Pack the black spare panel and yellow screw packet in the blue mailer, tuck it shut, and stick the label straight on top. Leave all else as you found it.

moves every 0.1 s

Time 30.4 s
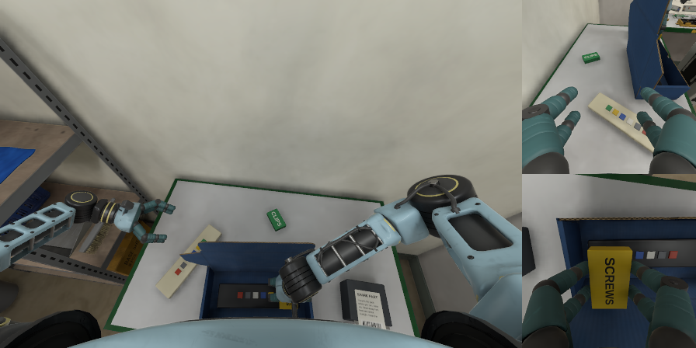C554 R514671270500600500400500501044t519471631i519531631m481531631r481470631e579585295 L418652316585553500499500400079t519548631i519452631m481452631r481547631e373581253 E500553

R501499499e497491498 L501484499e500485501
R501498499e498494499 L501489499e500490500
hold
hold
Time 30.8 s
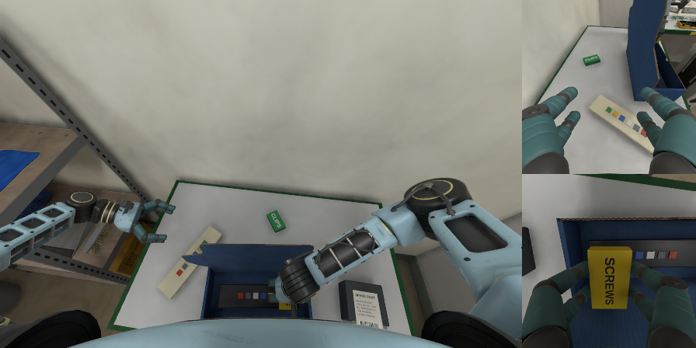C554 R514674270500600500400500501044t519471631i519531631m481531631r481470631e579586294 L418652316585553500499500400079t519548631i519452631m481452631r481547631e373580253 E500553

R501499499
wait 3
R501499501 B499500500
R502499503 B497500500
R502500505 B494501500
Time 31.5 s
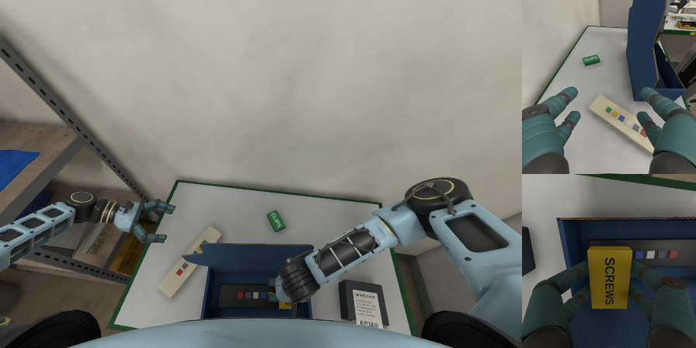C554 R514674271500600500400500501044t519471631i519531631m481531631r481470631e579586294 L418652316585553499499500400079t519548631i519452631m481452631r481547631e373580253 E500553

R502500507 L501498498 B492501500
R502499509 B490501500
R502499512 B489501500
R503499514 B487502499
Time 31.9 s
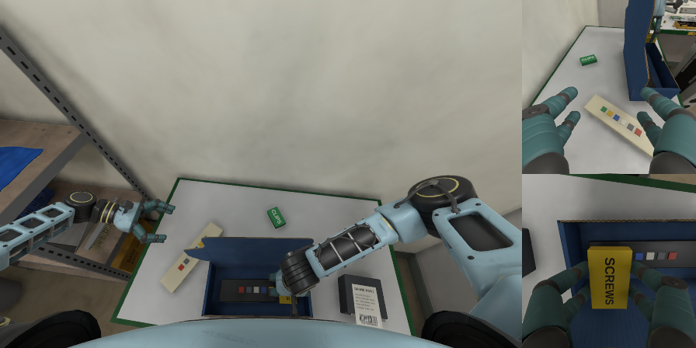C553 R515674274500600500400500501044t519471631i519531631m481531631r481470631e580584295 L418652316585553500499500400079t519548631i519452631m481452631r481547631e373580253 E500553

R503500516 B486502499
R503499517 B485502500
R503499518 B485502500
R503499520 B484502500
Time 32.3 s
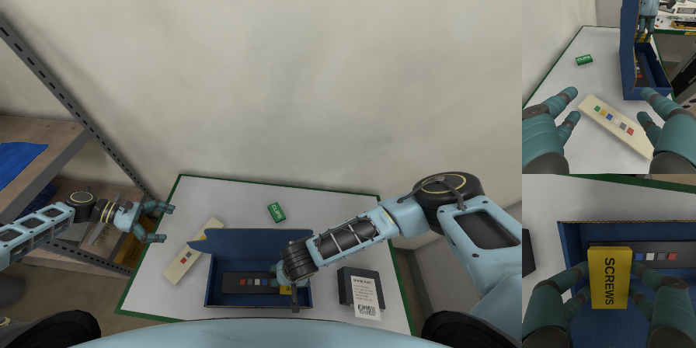C554 R515674280500600500400500501044t519471631i519531631m481531631r481470631e581582296 L418652316585553500499500400079t519548631i519452631m481452631r481547631e373580253 E500553

R503500520 B483502500
R503499519 B483502500
R504499519 B484502499
R503499518 B485502499
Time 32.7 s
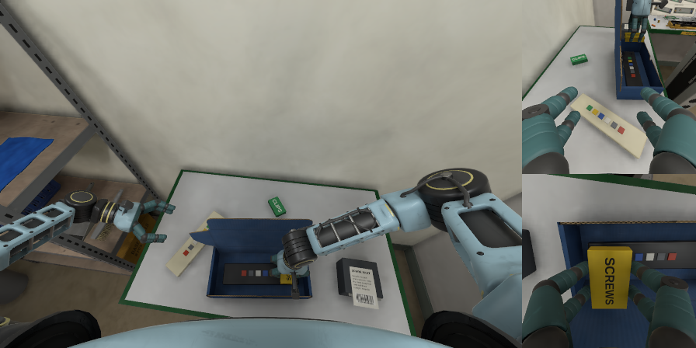C553 R516674287500600500400500501044t519471631i519531631m481531631r481470631e582580297 L418652316585553500499500400079t519548631i519452631m481452631r481547631e373580254 E500553

R503500518 B486502500
R503500516e499493503 B487502500
R503499515 B488502500
R503499513 B490501500
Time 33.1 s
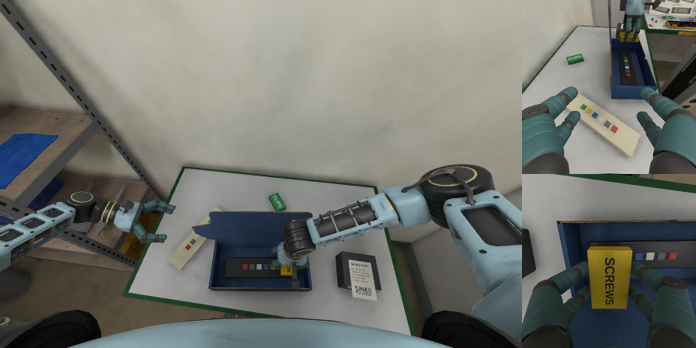C554 R517674293500600500400500501044t519471631i519531631m481531631r481470631e582579297 L418652316585553500499500400079t519548631i519452631m481452631r481547631e373580253 E500553

R502499510 B492501500
R502500508 B493501500
R502500505 B495501500
R501499503
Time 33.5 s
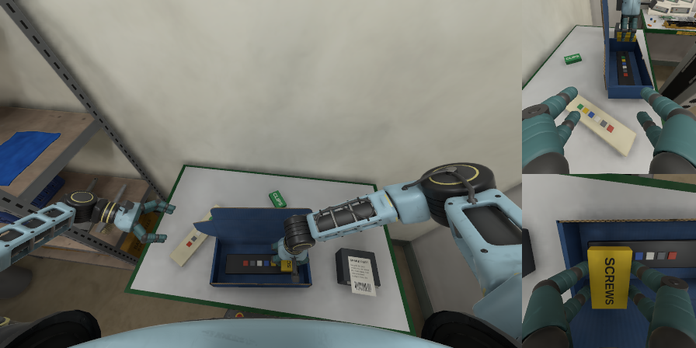C553 R517674296500600500400500501044t519471631i519531631m481531631r481470631e582578297 L418652316585553500499500400079t519548631i519452631m481452631r481547631e373580253 E500553

R501499501
hold
hold
hold
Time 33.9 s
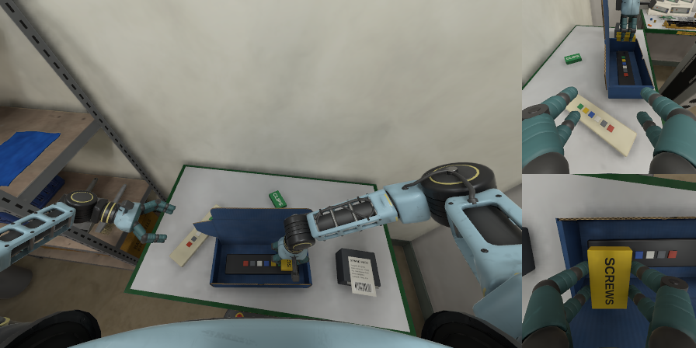C554 R517674296500600500400500501044t519471631i519531631m481531631r481470631e582578297 L418652316585553500499500400079t519548631i519452631m481452631r481547631e373580252 E500553

hold
R502513498 Lt500492500i500507500m500507500r500493500
R503528499 Lt500487500i500512500m500512500r500488500
R503541499 Lt500488500i500512500m500512500r500488500
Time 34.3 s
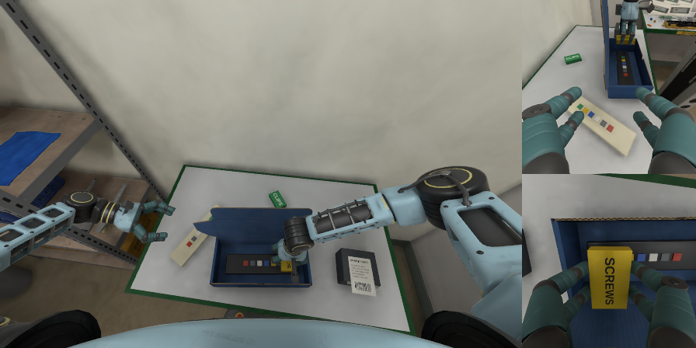C553 R518680296500600500400500501044t519471631i519531631m481531631r481470631e581580297 L418652316585553500499500400062t519539631i519460631m481459631r481540631e373580253 E500553

R503544499 Lt500488500i500512500m500512500r500488500
R502540499 Lt500488500i500512500m500512500r500488500
R501533499 Lt500488500i500512500m500512500r500488500
R501525499 Lt500488500i500512500m500512500r500488500
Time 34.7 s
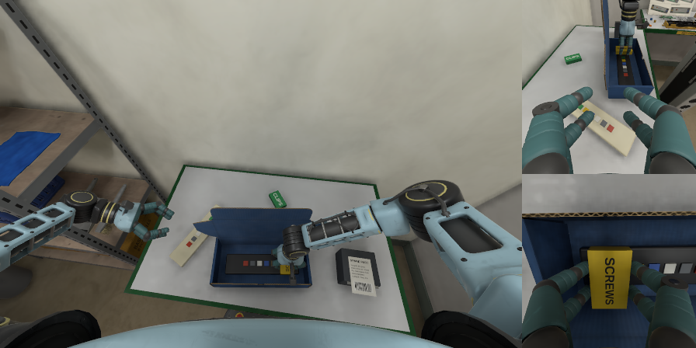C554 R518693296500600500400500501044t519471631i519531631m481531631r481470631e576587294 L418652316585553500499500400035t519524631i519473631m481473631r481526631e373580253 E500553

R501518499 Lt500495500i500507500m500511500r500494500
R501510498 Lt500496500i500506500m500506500r500494500
Li500503499m500503499r500497499
Lt500494498i500508497m500507497r500491497
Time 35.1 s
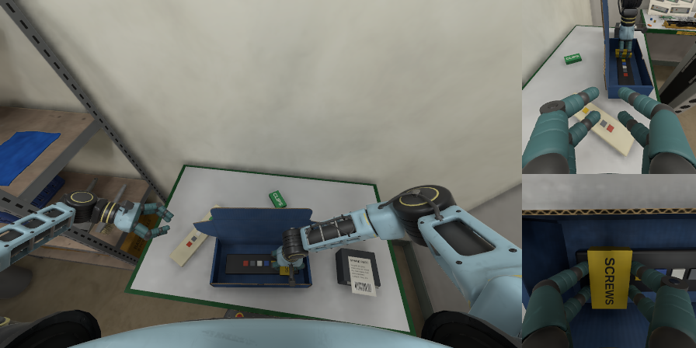C554 R518696296500600500400500501044t519471631i519531631m481531631r481470631e575590293 L418652316585553500499500400022t519519631i519480631m481481631r481520631e373580253 E500553

R501500499 Lt500498499i500503499m500504499r500497499
Lt500496499i500507498m500508498r500493498
Lt500501501i500500501m500499501r500501501
Rt500505499i500491498m500491498r500508498 Lt500502501i500498501m500496501r500502501
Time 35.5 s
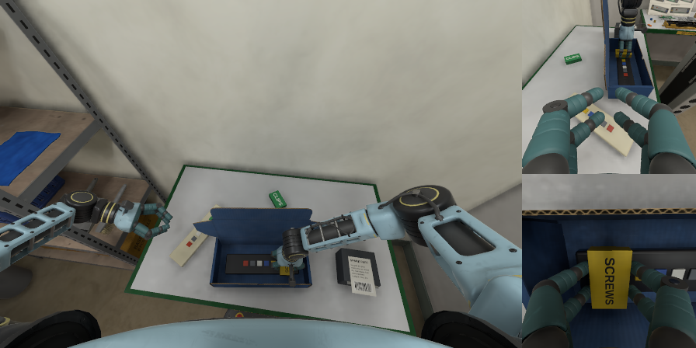C554 R518697296500600500400500501044t519471631i519531631m481531631r481470631e575590293 L418652316585553500499500400015t519516630i519485630m481486630r481515630e373580253 E500553

R501499499t500501500i500501500m500501500r500501500
Rt500498500i500502500m500502500r500498500 Li500498501m500497501r500502501
Rt500496500i500504500m500504500r500496500
Rt500489500i500509500m500509500r500490500
